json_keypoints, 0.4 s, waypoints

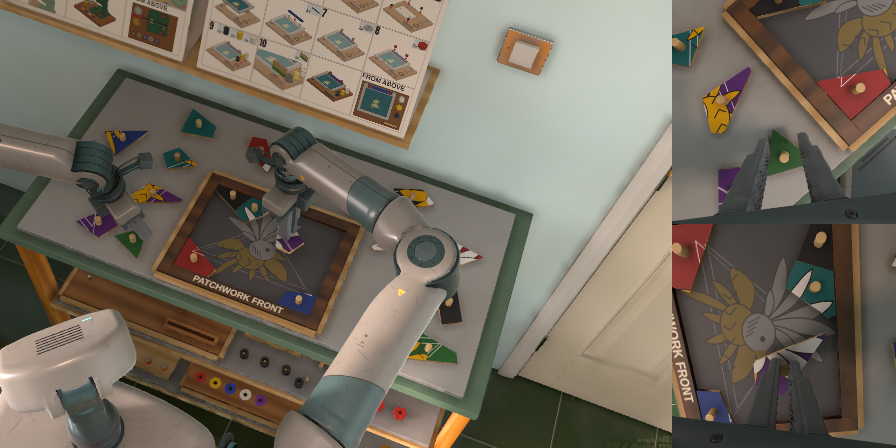R 652 -43 79, -1 0 -100, 97 -26 -1, 12. L 547 241 67, 21 -14 -97, -55 -84 0, 36. Base. Camera -192 -312 1451, 54 11 -83, 34 -93 10
{"right": {"points": [652.9, -43.1, 199.1, 636.6, -39.1, 79.3, 667.1, -47.1, 79.0]}, "left": {"points": [521.2, 257.7, 183.4, 531.3, 218.1, 67.2, 561.8, 264.7, 67.4]}, "base": [0.0, 0.0, 0.000]}

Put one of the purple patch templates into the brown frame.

{"right": {"points": [661.3, -26.1, 195.3, 651.6, -22.4, 75.4, 670.6, -28.4, 75.3]}, "left": {"points": [515.2, 269.4, 175.7, 517.5, 233.0, 58.0, 550.3, 278.0, 57.9]}}
